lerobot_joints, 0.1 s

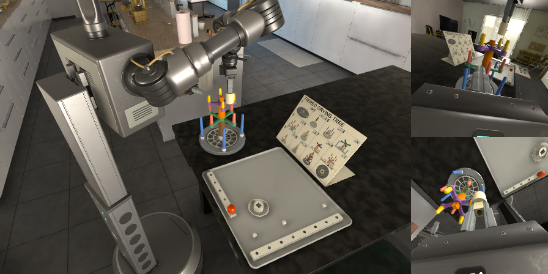R joints 111 20 -114 107 -69 14 36, 503 -152 1183, 0 -1 -100, -66 -76 0, 18. L joints 49 24 -61 39 -59 61 4, 580 130 1028, 6 -100 0, -100 -6 0, 0. Torso joints 936. Base. Camera -272 -827 1753, 52 57 -64, 71 -70 -5
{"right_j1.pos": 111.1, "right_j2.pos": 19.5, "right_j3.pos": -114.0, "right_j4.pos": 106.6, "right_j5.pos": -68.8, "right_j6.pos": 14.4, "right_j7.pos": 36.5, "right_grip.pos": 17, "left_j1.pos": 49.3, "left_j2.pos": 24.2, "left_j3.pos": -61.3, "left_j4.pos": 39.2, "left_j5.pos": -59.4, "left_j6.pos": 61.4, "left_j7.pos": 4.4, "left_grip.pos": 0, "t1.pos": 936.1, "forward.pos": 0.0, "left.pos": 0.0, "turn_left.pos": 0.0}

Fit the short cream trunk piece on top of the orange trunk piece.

{"right_j1.pos": 111.3, "right_j2.pos": 10.9, "right_j3.pos": -113.5, "right_j4.pos": 96.0, "right_j5.pos": -68.9, "right_j6.pos": 18.9, "right_j7.pos": 36.0, "right_grip.pos": 0, "left_j1.pos": 49.4, "left_j2.pos": 24.1, "left_j3.pos": -61.7, "left_j4.pos": 38.9, "left_j5.pos": -59.2, "left_j6.pos": 61.6, "left_j7.pos": 4.4, "left_grip.pos": 0, "t1.pos": 936.7, "forward.pos": 0.0, "left.pos": 0.0, "turn_left.pos": 0.0}
